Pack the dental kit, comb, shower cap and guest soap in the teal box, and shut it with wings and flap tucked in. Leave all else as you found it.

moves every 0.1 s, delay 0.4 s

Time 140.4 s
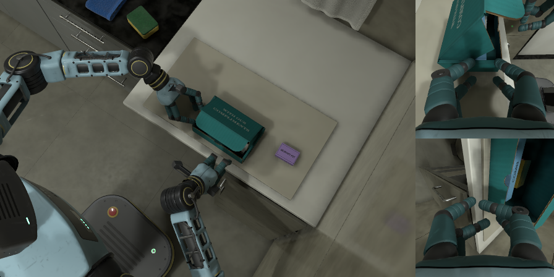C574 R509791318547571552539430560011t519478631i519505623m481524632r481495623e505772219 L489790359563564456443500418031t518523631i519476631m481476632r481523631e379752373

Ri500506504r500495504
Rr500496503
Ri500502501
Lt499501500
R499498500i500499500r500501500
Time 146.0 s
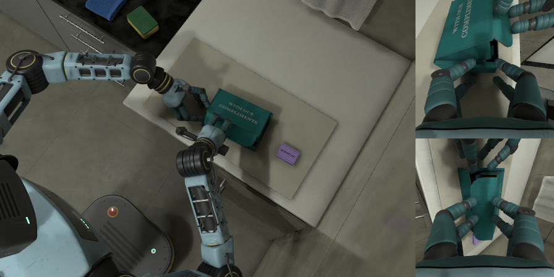C574 R509776343530572562531431565023t519480631i519519631m481519631r481481631e508770242 L495790361569564467457500410029t518523631i519478630m481476632r481523631e381751373

R500500501
hold
R500500501r500499499 Li500496502
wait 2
R500500500
Li500495501
Rr500500501
R498499500500501500500
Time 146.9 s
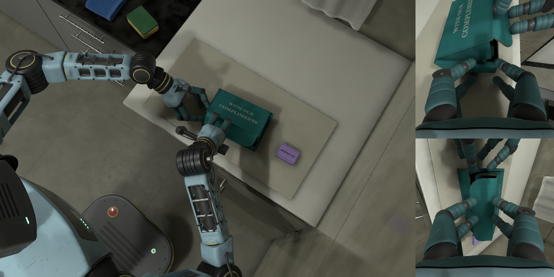C574 R509776344530572562531431565023t519480631i519519631m481519631r481480630e507770242 L495790361570564467457500410029t518523631i519478631m481476632r481523631e380751373

R497498501500502500500 Li500494502
R498496504
R501496506
R503498507
R504501507 Li500494502
R504502507
R504503507 Li500493502
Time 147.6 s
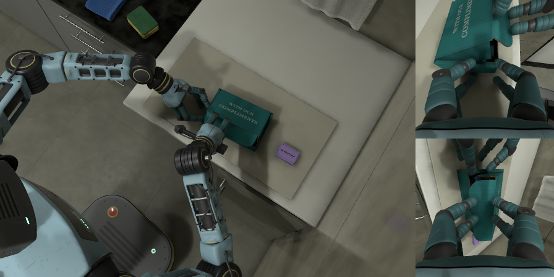C574 R509776344531572562532431565023t519480631i519519631m481519631r481480631e507769244 L495790360569564467457500410029t518523631i519478631m481476632r481523631e380751373

R505503507
R505503508r500501499
R505503508r500502499
R504503508 Li500493501
R503502505i500499500m500499500
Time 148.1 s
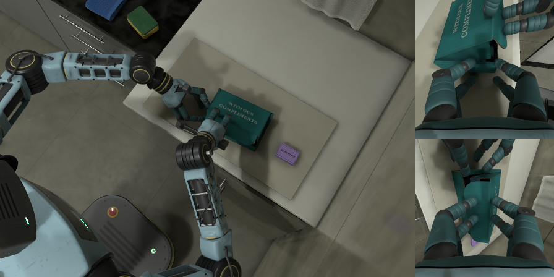C574 R510776347531572561533431565023t519480631i519519631m481519631r481479631e507769246 L495790360570564467457500410030t518523631i519477631m481476632r481523631e380751373

Rt500503499i500494498m500494498r500506498
Rt500505499i500492498m500492498r500508498
Li500493502
Ri500495499m500495499r500506499
hold
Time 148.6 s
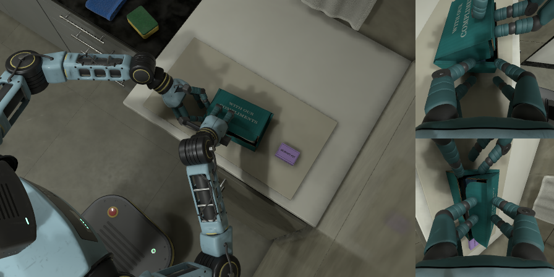C574 R511777350531572561533431565021t519481630i519518630m481518630r481481630e506769248 L495790360569564467457500410030t518523631i519477631m481476632r481523631e380751373

Rt500501500i500498500m500498500r500502500
Rt500499500i500501500m500500499r500501500
R501503499501500500500m500501500r500499500
R501507497502500499500t500499500i500501500m500501500
R501511495503500499500i500501500m500501500r500499500 Li500492502
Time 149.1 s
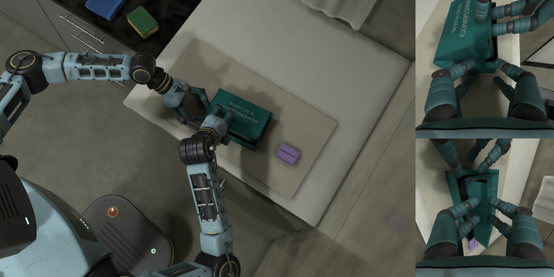C574 R512777350531572561533431565015t519483630i519514630m481514630r481484630e506769248 L495790360569564467457500410030t518523631i519477631m481476632r481523631e380751373

R501513494504500498500t500499501i500502501m500502501
R502514493505500498500r500499501
R502513493505500497500r500499501
R502510494504500498500t500499500
R501506496503500498500
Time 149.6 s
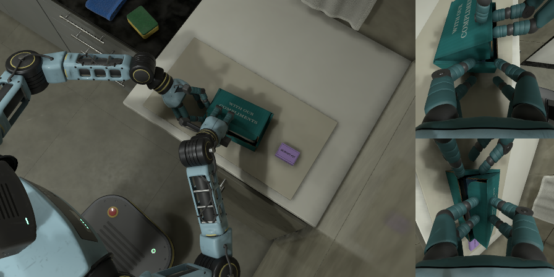C574 R511779349532571563532429563018t519482630i519516630m481516630r481482630e506771245 L495790360569564467457500410030t518523631i519477631m481476632r481523631e381751373

hold
hold
hold
hold
R501501499 L500502500
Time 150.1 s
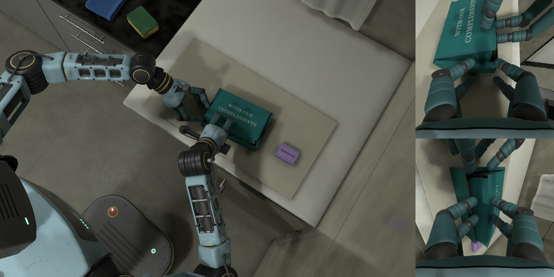C574 R512782347534566567530425559021t519480631i519518631m481518631r481481631e505773240 L495790360569564467457500410030t518523631i519477631m481476632r481523631e380751373

R502503497499500501500 L498500500
R502504495t500498500i500502500m500502500r500498500 L497498501
R502504494498500501500t500495500i500505500m500505500r500495500 L496497501
R501504493498500501500t500491500i500511500m500511500r500490500 L496495502
R501504492t500489501m500510500r500492500 L495494501i500497500
R501506493498500501500t500486501i500506500m500506500 L494493501i500504499
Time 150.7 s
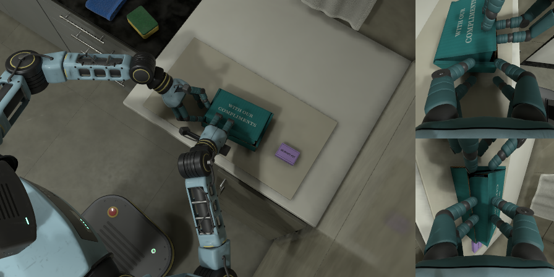C574 R512783346534566567530425559022t519480631i519518631m481518631r481480631e505773239 L494790360569564467457500410032t518523631i519475632m481476632r481523631e380751373

R501508495498500501500t500485502 L494494501i500506498
R502510496497500501500t499484502 L495495501i500506499
R502512497t499482503 L496495501i500504499
R503514498496500500500t499480503 L496495502
R502500501500500499500t499478503 L503502500
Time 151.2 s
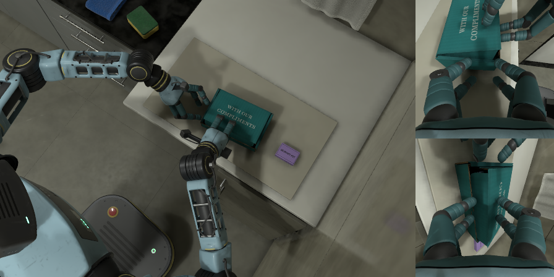C574 R512784344533568566531427561034t519479629i519529631m481529631r481471631e506772237 L492787361569564467457500410033t518523631i519474632m481476632r481523631e378750374

R503499502t499476503
Rt499475503
Rt499478503 L502501499
Rt499479502
Rt500480502r500501500
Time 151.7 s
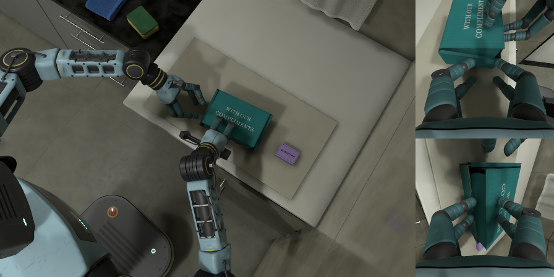C574 R512783344532569565532428561039t518473630i519529631m481529631r481471631e506772237 L492787362569564467457500410031t518523631i519476631m481476632r481523631e378750374

Rt500491501i500498499m500498499r500503499
Rt500503499i500492498m500492498r500508498
R504508502500501498500t500506499i500491498m500491498r500510498
R504505503t500504500r500509499
R503501503t500493502i500506501m500506501r500496501
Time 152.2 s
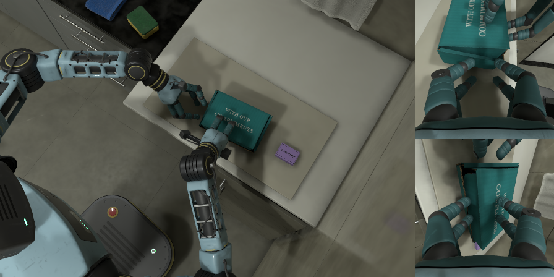C574 R512782344532569565532427561043t518469631i519528631m481528631r481470631e506772238 L492787361569564467457500410031t518523631i519476631m481476632r481523631e378750374

R502499503t500490503i500508502m500508502
R502499502t500488503
Rt500487503i500503501m500503501
Rt500487502
Rt500487502m500499500
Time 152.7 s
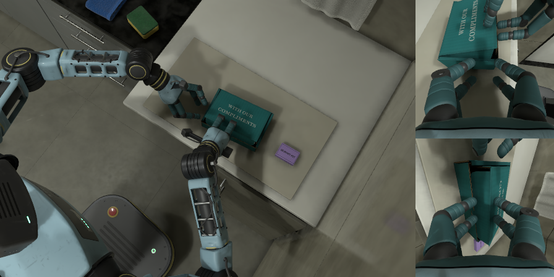C574 R513783345533568565532427560032t519478630i519526631m481526631r481475630e506772238 L492787362569564467457500410031t518523631i519476631m481476632r481523631e378750374

R500500499500500500500t499486501
Rt500497500
Rt500505499
Rt500507499
hold
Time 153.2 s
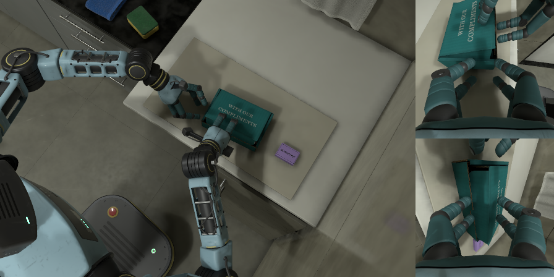C574 R514783346533568565532427561049t518464632i519529632m481529632r481472631e506772239 L492788362569565467457499410031t518523631i519476631m481476632r481523631e378750374

hold
R499498501
R497496502500499501500
R497495503
R499496504
R501497504
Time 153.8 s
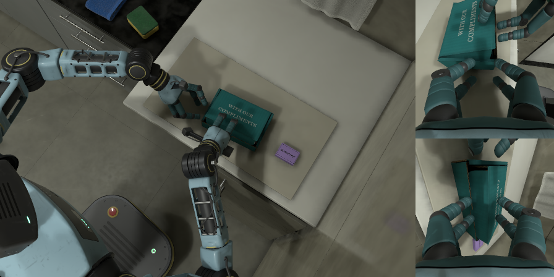C574 R514783346533568565532427560042t518471631i519529632m481529632r481472631e506772239 L492787362569565467457500410031t518523631i519476631m481476632r481523631e378750374

R502497504
R501496502
R500495500
R499495499
hold
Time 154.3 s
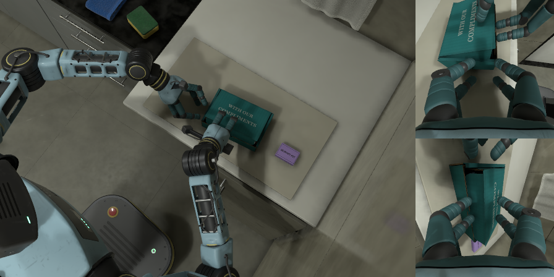C574 R513781347532569565532427561042t518471631i519529632m481529632r481472631e506772241 L492787362569565467457500410031t518523631i519476631m481476632r481523631e378750374

hold
hold
hold
hold
hold
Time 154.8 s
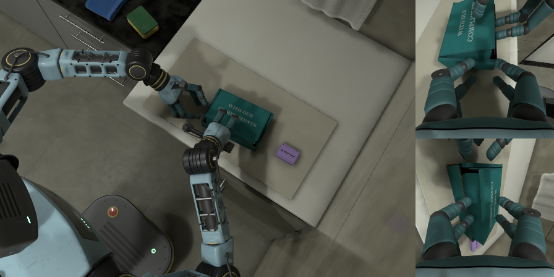C574 R514780348532569565532427561042t518471631i519529632m481529632r481472631e506771241 L492787362569565467457500410031t518523631i519476631m481476632r481523631e378750374

R499501497
R499501494501500499500
R498502492
R498502492501500498500
R498503492
R498504494
R499505496
R499506497
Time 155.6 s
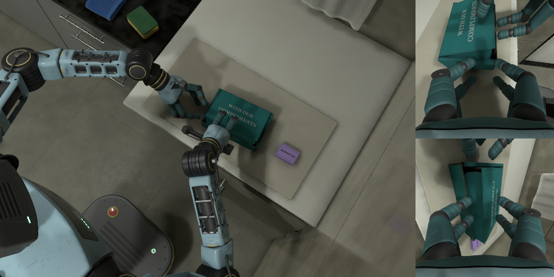C574 R513781345533568566531426560042t518471631i519529632m481529632r481472631e506772239 L492787361569565467457500410031t518523631i519476631m481476632r481523631e378750374

R499507497
R499507498
R499507498
R500507499499500500500
R500507499498500500500
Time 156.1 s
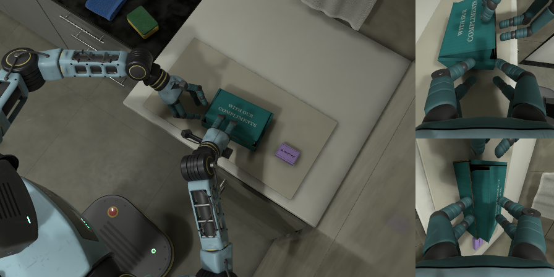C574 R513783344533567566531426560042t518471631i519529632m481529632r481472631e506772237 L492787362569565467457500410031t518523631i519476631m481476632r481523631e378750374

R499508499
R499508499498500501500
R499508499498500501500i500499499m500500499
R499507499498500501500
R500508499
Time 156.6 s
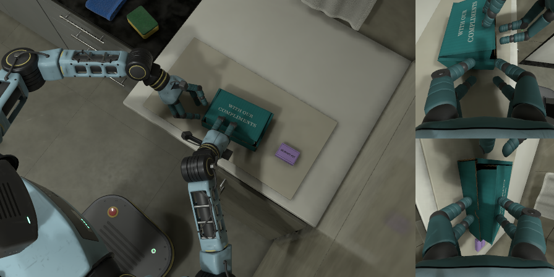C574 R513786344533568565531427561042t518471631i519529632m481529632r481472631e505773236 L492787362569565467457500410031t518523631i519476631m481476632r481523631e378750374

R500508499m500499500
R500508499499500501500
R499508499
R499507500
R499507500
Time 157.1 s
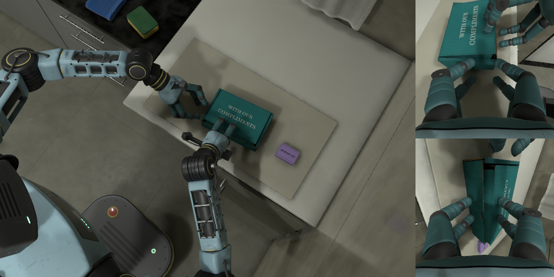C574 R513789344532570564531428562042t518471631i519529631m481529631r481472631e505773236 L492787362569565467457500410031t518523631i519476631m481476632r481523631e378750374

hold
hold
Ri500499501
Ri500500501
hold
